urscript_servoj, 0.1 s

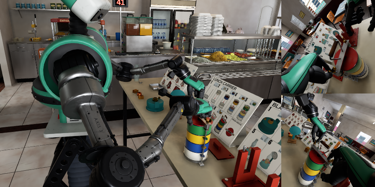R joints 22 56 -36 127 45 -40 28, 446 -82 256, 24 37 -90, 79 46 40, 30, tips 15 16 124, 15 78 125, 6 44 74, -10 40 66, -21 39 60. L joints 45 36 -45 106 45 -71 8, 518 82 250, 13 4 -99, -77 64 -8, 0, tips 15 -40 124, 16 -55 126, 6 -45 64, -10 -42 57, -22 -41 52. Torso joints 410. Base. Camera 84 -799 646, 17 92 -35, 98 -17 2
servoj([0.3913, 0.9722, -0.6366, 2.2153, 0.7808, -0.7047, 0.4818]) # right
rq_move(176) # right
set_thumb([0.015, 0.016, 0.124]) # right
set_index([0.015, 0.078, 0.125]) # right
set_middle([0.006, 0.044, 0.074]) # right
set_ring([-0.010, 0.040, 0.066]) # right
set_little([-0.021, 0.039, 0.060]) # right
servoj([0.7934, 0.6265, -0.7895, 1.8583, 0.7897, -1.2411, 0.1458]) # left
rq_move(255) # left
set_thumb([0.015, -0.040, 0.124]) # left
set_index([0.016, -0.055, 0.126]) # left
set_middle([0.006, -0.045, 0.064]) # left
set_ring([-0.010, -0.042, 0.057]) # left
set_little([-0.022, -0.041, 0.052]) # left
set_torso([0.410])
set_base([0.000, 0.000, 0.0000])

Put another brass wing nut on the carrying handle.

servoj([0.3913, 0.9717, -0.6367, 2.2152, 0.7800, -0.7049, 0.4819]) # right
set_little([-0.022, 0.039, 0.059]) # right
servoj([0.7933, 0.6251, -0.7905, 1.8526, 0.7900, -1.2377, 0.1423]) # left
set_thumb([0.016, -0.048, 0.122]) # left
set_index([0.017, -0.046, 0.123]) # left
set_ring([-0.011, -0.043, 0.057]) # left
set_little([-0.021, -0.041, 0.052]) # left
set_base([0.000, 0.000, 0.0003])
